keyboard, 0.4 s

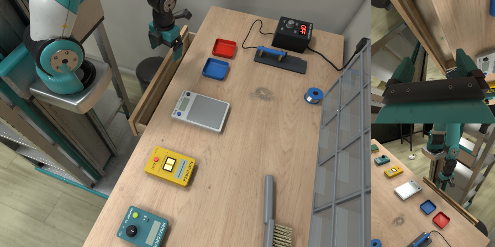R -65 590 657, 1 100 0, 79 -1 -61, 92. Camera 673, 1 86 51, 100 -1 0

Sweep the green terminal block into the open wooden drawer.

> a17 r19 w7 z2
